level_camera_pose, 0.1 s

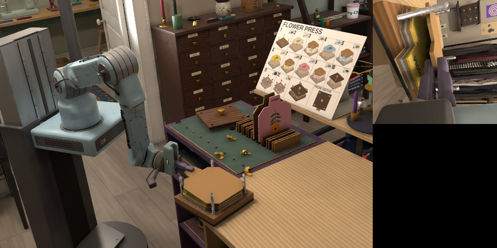R -61 718 1181, 83 10 -55, 7 -99 -8, 4. Base. Camera 788, -4 42 90, 100 10 0
R485680545583510445507401492004 B500500500

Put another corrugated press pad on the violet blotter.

R485680545583510445507401492000
